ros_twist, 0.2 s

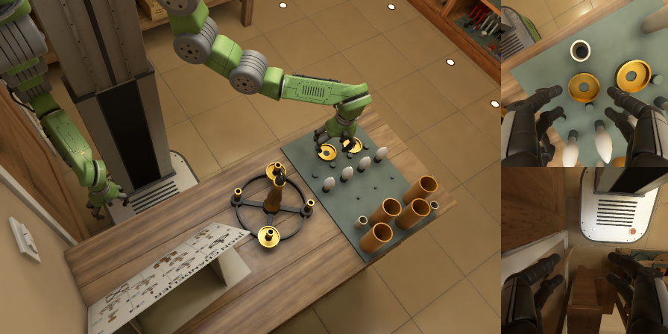R 172 -184 702, 0 0 -100, -8 100 0, 70, tips 18 -43 147, 18 43 147, -18 43 147, -18 -43 147. L 441 530 933, 0 0 -100, 46 89 0, 66, tips 19 41 147, 18 -41 146, -18 -41 146, -18 41 146. Base. Camera 834 -142 2029, -37 31 -88, 53 85 8

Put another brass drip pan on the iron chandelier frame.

right_twist: {linear: {x: -0.002, y: 0.001, z: 0.001}, angular: {x: 0.00, y: 0.00, z: 0.00}}
right_gripper: {position: 0.070}
right_thumb: {thumb_x: 0.000, thumb_y: 0.000, thumb_z: 0.000}
right_index: {index_x: 0.000, index_y: 0.000, index_z: 0.000}
right_middle: {middle_x: 0.000, middle_y: 0.000, middle_z: 0.000}
right_ring: {ring_x: 0.000, ring_y: 0.000, ring_z: 0.000}
left_twist: {linear: {x: -0.017, y: 0.005, z: -0.057}, angular: {x: -0.03, y: -0.01, z: 0.01}}
left_gripper: {position: 0.066}
left_thumb: {thumb_x: 0.000, thumb_y: 0.000, thumb_z: 0.000}
left_index: {index_x: 0.000, index_y: 0.000, index_z: 0.000}
left_middle: {middle_x: 0.000, middle_y: 0.000, middle_z: 0.000}
left_ring: {ring_x: 0.000, ring_y: 0.000, ring_z: 0.000}
cmd_vel: {linear: {x: 0.000, y: 0.000}, angular: {z: 0.00}}
